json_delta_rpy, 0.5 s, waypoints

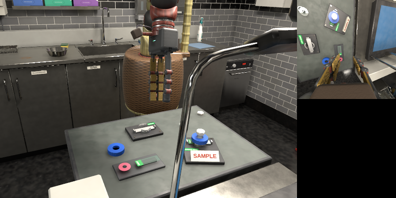R 762 -27 225, 36 -2 -93, 87 37 33, 48. Base. Camera 1378 -98 486, -91 5 -41, 4 100 3

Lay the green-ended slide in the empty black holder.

{"arm": {"position": {"x": 13.9, "y": 1.3, "z": -157.6}, "rotation": {"roll": 0.1, "pitch": 15.1, "yaw": 0.9}}}
